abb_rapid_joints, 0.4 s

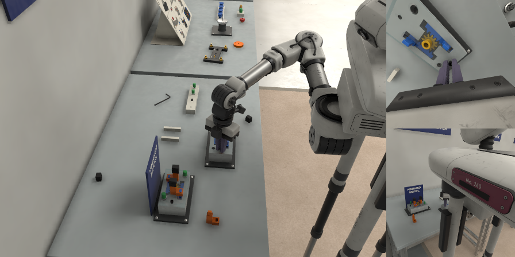R joints 83 108 -90 135 -78 78 168, 566 -84 68, 0 -1 -100, -90 45 0, 9. Torso joints 624. Base. Camera 474 860 952, 15 -75 -64, -98 -20 0
MoveAbsJ [82.6,107.5,-90.3,135.3,-77.8,77.7,167.7], vmax, fine, tool0;
g_MoveTo 8.7;
Set_torso [623.8];
Set_base [0.0,0.0,0.0];

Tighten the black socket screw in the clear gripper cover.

MoveAbsJ [82.8,107.5,-90.3,135.2,-77.8,77.7,167.5], vmax, fine, tool0;
g_MoveTo 23.7;
Set_base [0.0,-0.2,0.0];
